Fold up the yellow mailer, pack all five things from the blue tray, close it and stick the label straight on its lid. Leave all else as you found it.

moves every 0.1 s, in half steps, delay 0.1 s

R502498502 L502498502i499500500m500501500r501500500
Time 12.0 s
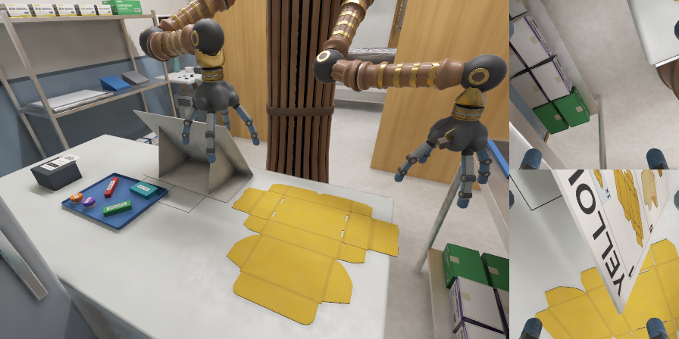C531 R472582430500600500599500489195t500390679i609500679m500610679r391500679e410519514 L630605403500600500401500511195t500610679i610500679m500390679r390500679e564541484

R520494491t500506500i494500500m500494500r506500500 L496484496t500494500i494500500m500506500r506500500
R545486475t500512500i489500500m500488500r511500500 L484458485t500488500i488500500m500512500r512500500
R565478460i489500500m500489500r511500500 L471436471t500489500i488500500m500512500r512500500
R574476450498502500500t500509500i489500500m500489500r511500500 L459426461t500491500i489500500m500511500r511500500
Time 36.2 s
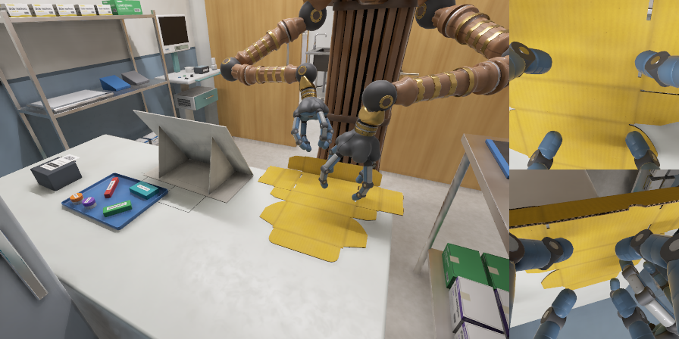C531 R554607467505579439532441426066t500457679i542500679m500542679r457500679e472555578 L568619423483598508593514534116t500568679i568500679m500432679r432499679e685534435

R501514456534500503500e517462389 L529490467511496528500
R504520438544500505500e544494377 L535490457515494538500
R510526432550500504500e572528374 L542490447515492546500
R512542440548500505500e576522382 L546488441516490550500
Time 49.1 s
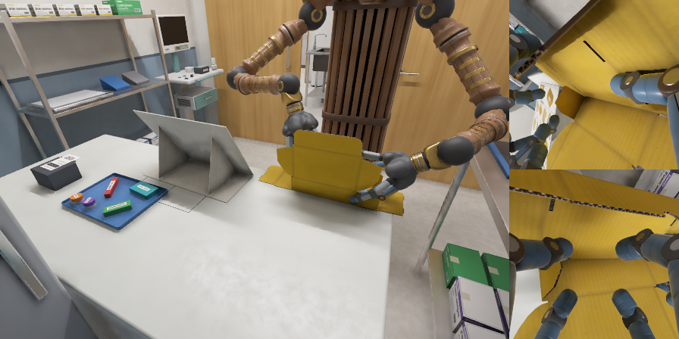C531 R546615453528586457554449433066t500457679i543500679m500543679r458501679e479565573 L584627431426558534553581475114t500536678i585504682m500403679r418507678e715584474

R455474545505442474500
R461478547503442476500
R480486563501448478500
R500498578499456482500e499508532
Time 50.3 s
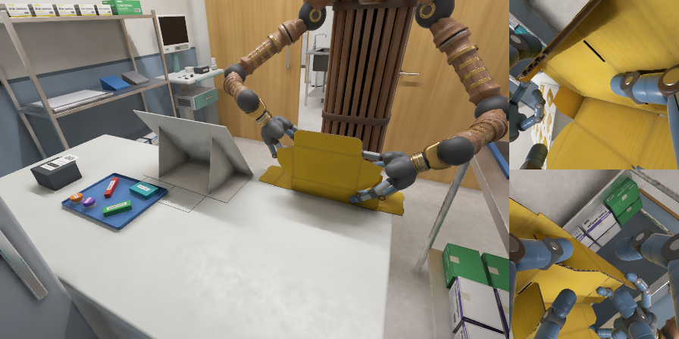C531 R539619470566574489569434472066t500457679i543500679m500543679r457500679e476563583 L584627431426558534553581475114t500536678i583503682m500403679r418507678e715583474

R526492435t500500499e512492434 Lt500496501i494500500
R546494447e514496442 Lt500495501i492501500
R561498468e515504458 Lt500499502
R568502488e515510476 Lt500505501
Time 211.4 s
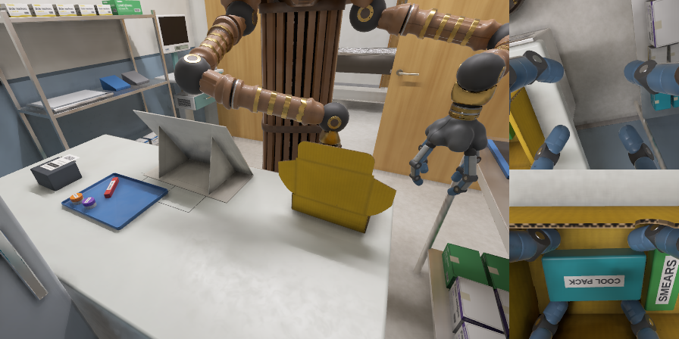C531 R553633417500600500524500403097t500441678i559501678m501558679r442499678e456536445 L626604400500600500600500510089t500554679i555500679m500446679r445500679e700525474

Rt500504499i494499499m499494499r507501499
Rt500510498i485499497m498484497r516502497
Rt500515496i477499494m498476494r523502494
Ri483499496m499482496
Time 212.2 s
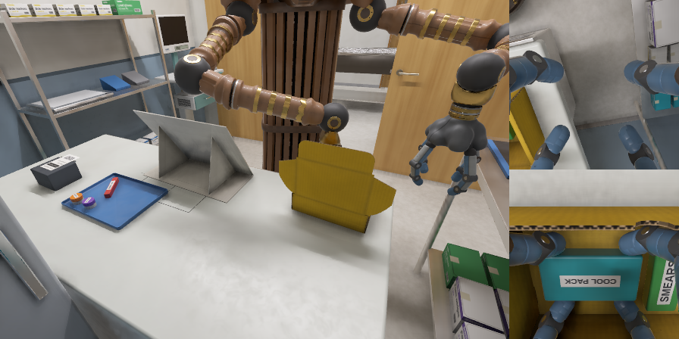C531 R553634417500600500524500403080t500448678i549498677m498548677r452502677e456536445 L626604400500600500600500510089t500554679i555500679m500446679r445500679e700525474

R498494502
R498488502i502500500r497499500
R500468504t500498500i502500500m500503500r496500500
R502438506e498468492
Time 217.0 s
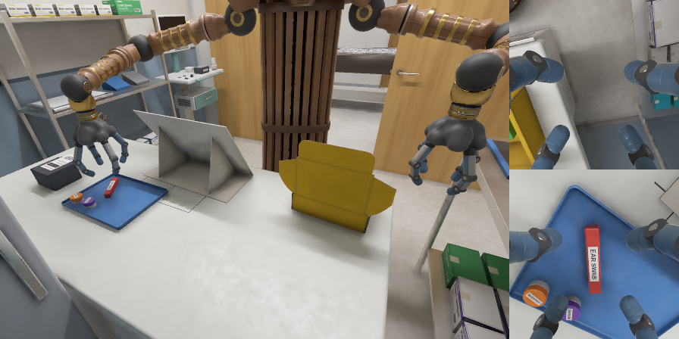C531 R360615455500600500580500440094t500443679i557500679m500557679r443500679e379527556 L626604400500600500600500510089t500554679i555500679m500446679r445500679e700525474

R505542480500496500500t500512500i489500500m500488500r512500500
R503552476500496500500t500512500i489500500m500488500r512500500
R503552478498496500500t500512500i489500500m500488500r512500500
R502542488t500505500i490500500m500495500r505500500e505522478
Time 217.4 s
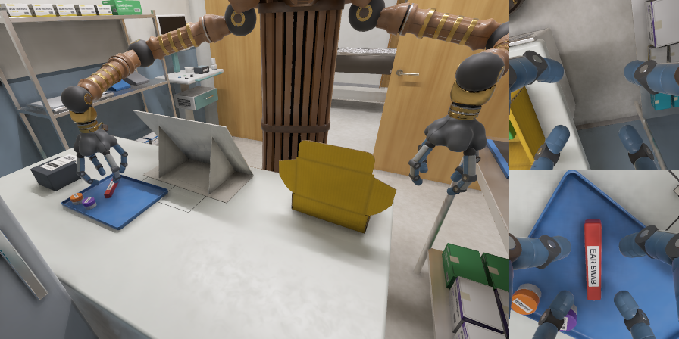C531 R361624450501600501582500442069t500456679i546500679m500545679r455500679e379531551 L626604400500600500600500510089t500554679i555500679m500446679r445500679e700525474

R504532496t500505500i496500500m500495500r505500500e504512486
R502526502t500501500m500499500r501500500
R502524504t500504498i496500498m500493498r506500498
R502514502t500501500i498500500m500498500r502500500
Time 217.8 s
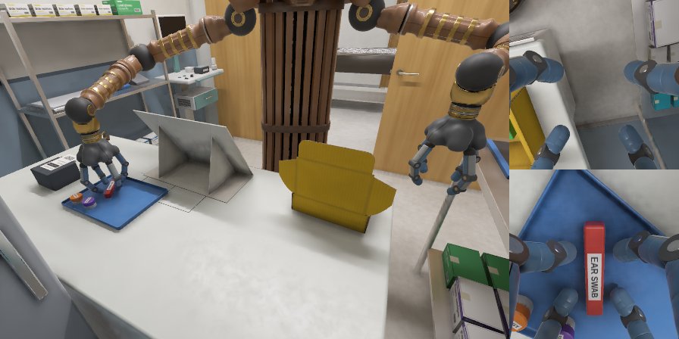C531 R361631449501600500582499443058t500462679i540500679m500540679r460500679e380535549 L626604400500600500600500510089t500554679i555500679m500446679r445500679e700525474

Rt500504499i495500499m500494498r506500498
Rt500508498i489500497m500489496r511500496
R502498502t500499501i500500501m500501501r499500501
Rm500504502
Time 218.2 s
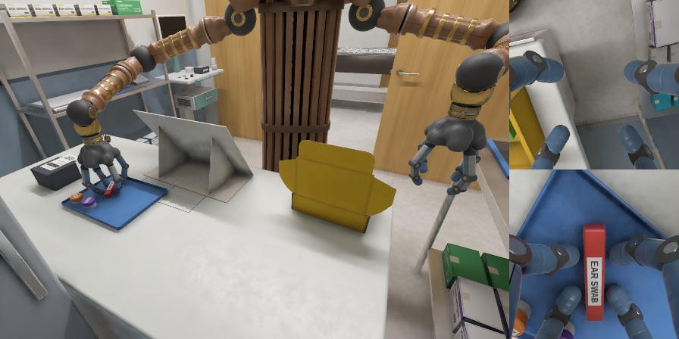C531 R361633449500600500582500443044t500468677i533500677m500531676r469500676e381536549 L626604400500600500600500510089t500554679i555500679m500446679r445500679e700525474

hold
hold
R504498504t500497500
hold
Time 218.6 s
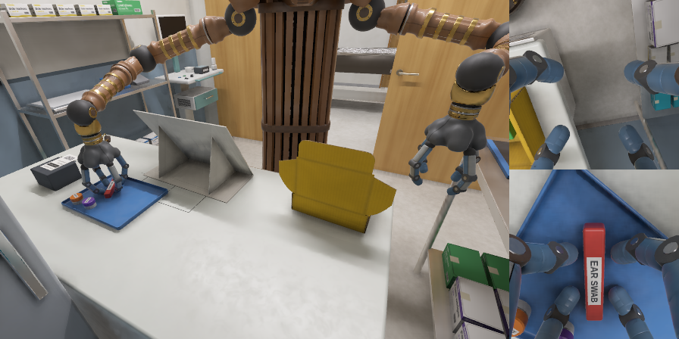C531 R361633449500600500582500443053t500464679i537500679m500537679r463500679e381536549 L626604400500600500600500510089t500554679i555500679m500446679r445500679e700525474

R502498502t500498500
Rt500500501
Rt500501500r499500500
Rt500505500i494500500m500494500r506500500
Rt500510500i489500500m500489500r511500500
Rt500512500i488500500m500488500r512500500
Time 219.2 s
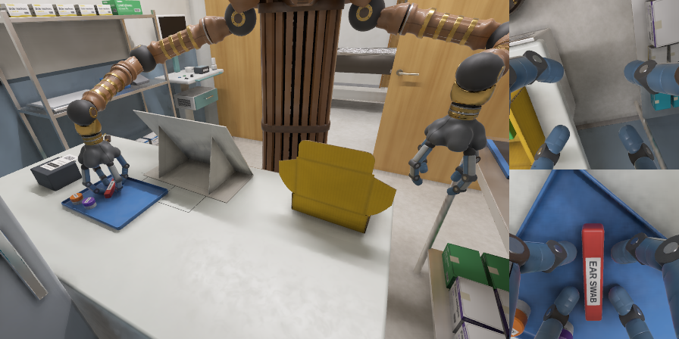C531 R361633449500600500582500443054t500463679i537500679m500537679r463500679e381536549 L626604400500600500600500510089t500554679i555500679m500446679r445500679e700525474

Rt500512500i489500500m500489500r511500500
Rt500506497i491500496m500491496r509500496
Rt500509495i485500492m500485492r515500492
Rt500512492i480499488m499480488r520501488
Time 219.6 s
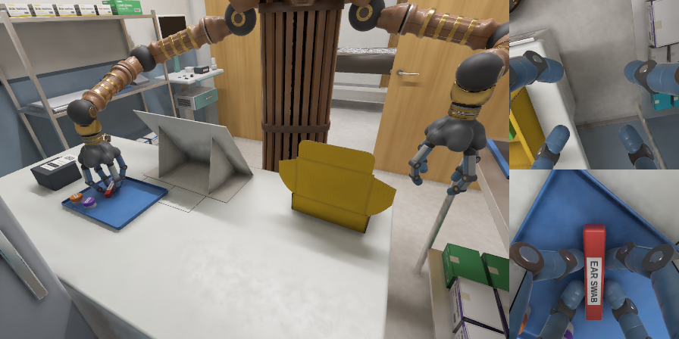C531 R361633449500600500582500443031t500475679i525501680m500525680r474499679e381536549 L626604400500600500600500510089t500554679i555500679m500446679r445500679e700525474

Ri483497491m498483491r517502491
Ri486494492m495487493r515505492
Ri488491494r513508493
Ri489489494m492489495
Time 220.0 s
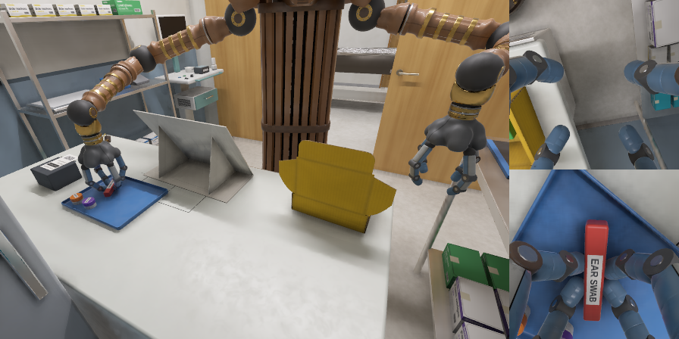C531 R361633449500600500582500443022t500477677i519505675m504519675r480495676e381536549 L626604400500600500600500510089t500554679i555500679m500446679r445500679e700525474

Ri489488494r513509493
hold
Ri488487494m491489494r513510493
Ri489486494
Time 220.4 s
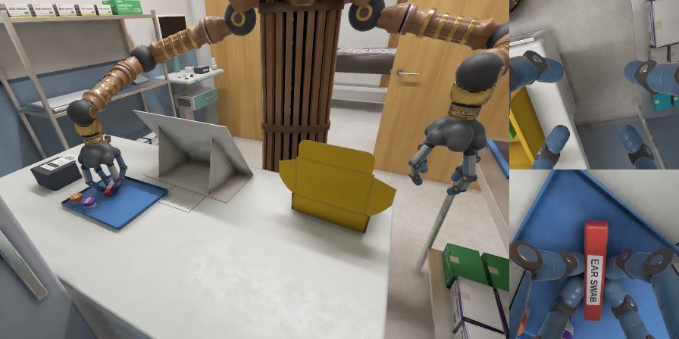C531 R361633449500600500582500443023t500477676i519505676m504519676r480496676e381536549 L626604400500600500600500510089t500554679i555500679m500446679r445500679e700525474

Rt500510495i488485493m490489493r513511493
R502484502
R502462502i488485493m489489494r514512493
R504434500
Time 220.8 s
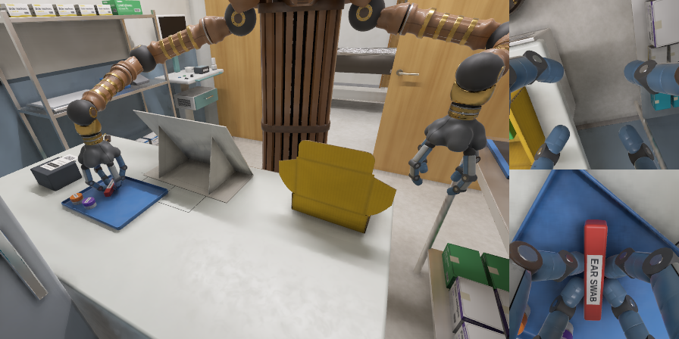C531 R361632449500600500582500443023t500477677i520504676m504519675r479496676e381536549 L626604400500600500600500510089t500554679i555500679m500446679r445500679e700525474

R506410500e486450500
R526400493502502500500m488489494r514513492
R555402478500504500500
R583410467500508498500t501511494m487489493r514514491
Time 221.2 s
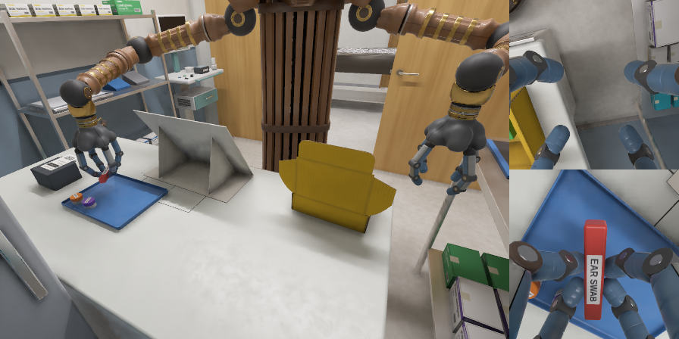C531 R363615449500600500581500442023t500477677i520504676m504520676r479496676e378527551 L626604400500600500600500510089t500554679i555500679m500446679r445500679e700525474

R597416463502510498500e495468462
R603420461502510500500e495462452
R605422459500510500500t501511494m486488493e496464446
R607420459500510498500e500470438
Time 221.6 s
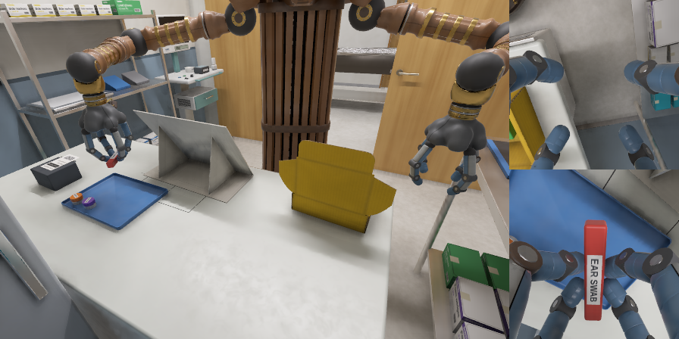C531 R383597441499600500577500437023t500477677i520504676m504520676r479496676e377519545 L626604400500600500600500510089t500554679i555500679m500446679r445500679e700525474

R607420461502510498500e502468434
R605422461502510498500e506468426
R605422461500510498500e510462422
R609424465500510498500e512460424
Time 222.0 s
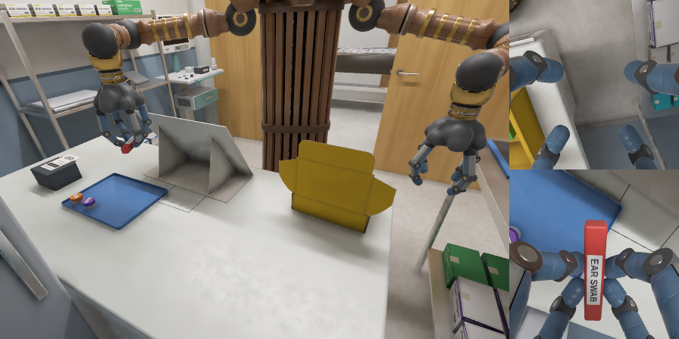C531 R405580432499600500572501431023t500477677i520504676m503520676r479496676e377512532 L626604400500600500600500510089t500554679i555500679m500446679r445500679e700525474

R613430472500510498500e516466423
R620438482500512498500e518470425
R626446496500512498500e522474427
R628462512500512498500e524482431
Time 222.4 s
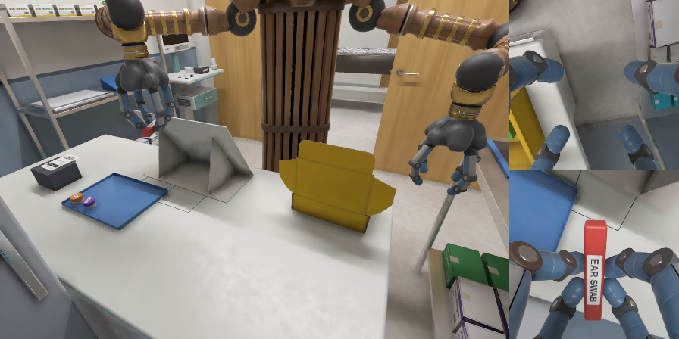C531 R429565425499600500566500425023t500477677i520504676m503520676r479496676e380503517 L626604400500600500600500510089t500554679i555500679m500446679r445500679e700525474

R631474524500512498500e524486435
R629486534500512498500e526488437
R629492542500510498500e530494433
R627498546502510496500e536498429
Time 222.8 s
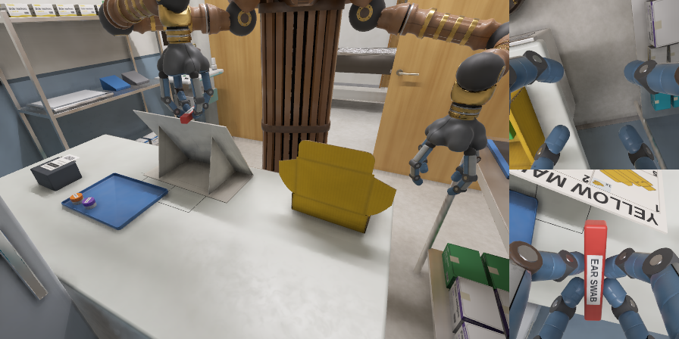C531 R457558429499600499559500419023t500477677i520504676m503520676r479496676e385498504 L626604400500600500600500510089t500554679i555500679m500446679r445500679e700525474

R627500544502512496500e540494425
R629510540502512498500e551500412
R631516530500512498500e567498402
R631528518500512498500
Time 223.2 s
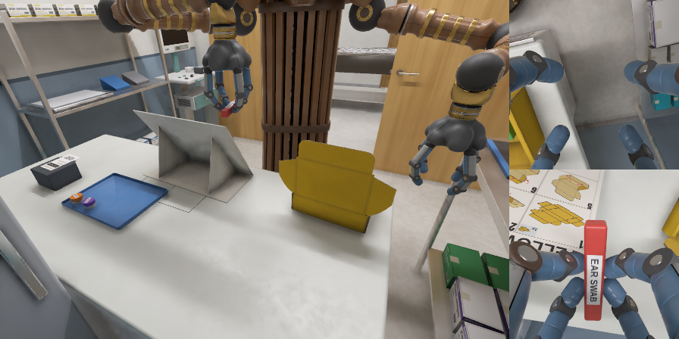C531 R481559437499600500552500415023t500477677i520504676m503520676r479496676e394496487 L626604400500600500600500510089t500554679i555500679m500446679r445500679e700525474

R626540506500512498500
R622552492500510496500e593528405
R615562478500510496500t501511494r514514492
R609570471500510498500t501511494
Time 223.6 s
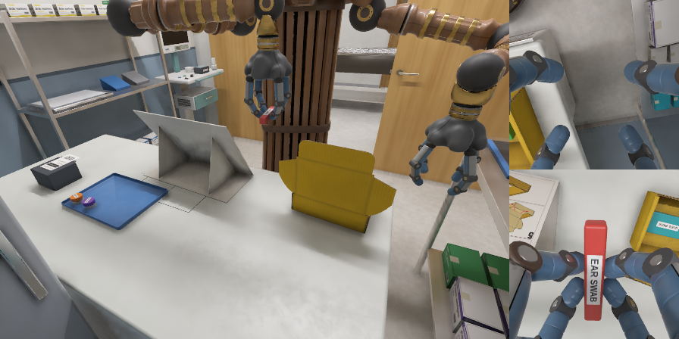C531 R513567439499600500543500410023t500477677i520504676m503520676r479496676e412499465 L626604400500600500600500510089t500554679i555500679m500446679r445500679e700525474

R603576465500510498500t501511494
R603576461498510498500t501511494e594550443
R601576461498510498500t501511494e600544449
R601576461498510498500t501511494r513514492e601546457
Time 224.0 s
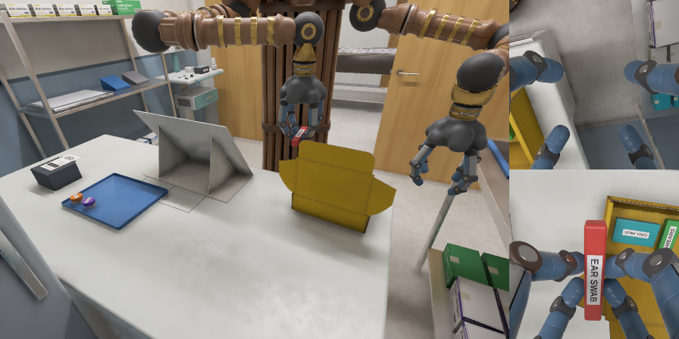C531 R536583431499600501536501407023t500477677i520504676m503520676r479496676e434508449 L626604400500600500600500510089t500554679i555500679m500446679r445500679e700525474

R601576459498512496500t501512494e603550465
R599576461496510496500t501512494e601550473
R597576463496510498500t501511494e601550479
R585564465496508498500t501511493e592542485
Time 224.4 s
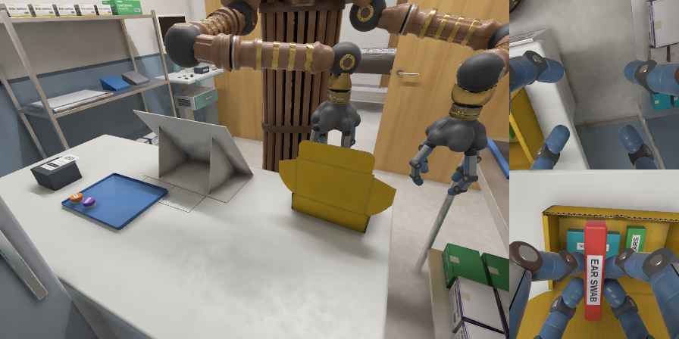C531 R559600422499600501529501404023t500477677i520504676m503520676r479497676e457518441 L626604400500600500600500510089t500554679i555500679m500446679r445500679e700525474

R563550474498506498500t501511493e572532492
R538530485498504498500t501511493
R514512494t502511494
Rt502511494
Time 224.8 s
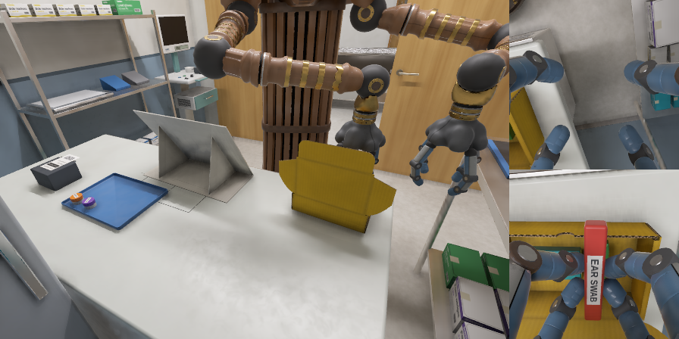C531 R573610417499600502524502403023t500477676i520504676m503520676r479497676e473524439 L626604400500600500600500510089t500554679i555500679m500446679r445500679e700525474

Rt502511494
R496500502498500498500t502512494
Rt502512494
Rt502512494
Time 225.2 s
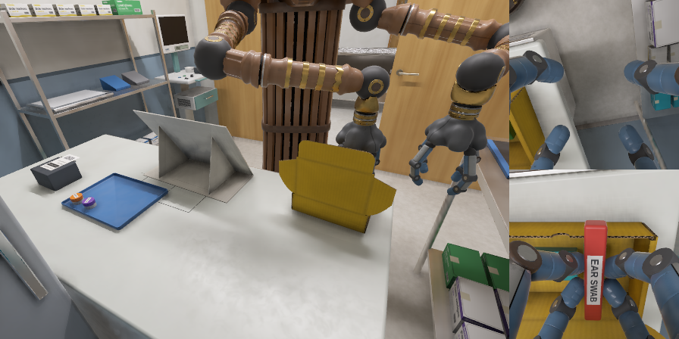C531 R574611416500600500524500403023t500477676i520504676m503520676r479497676e473525439 L626604400500600500600500510089t500554679i555500679m500446679r445500679e700525474

Rt502512494
Rt502512493
R496498500t502512493
Rt502512493
R496498502t502512493
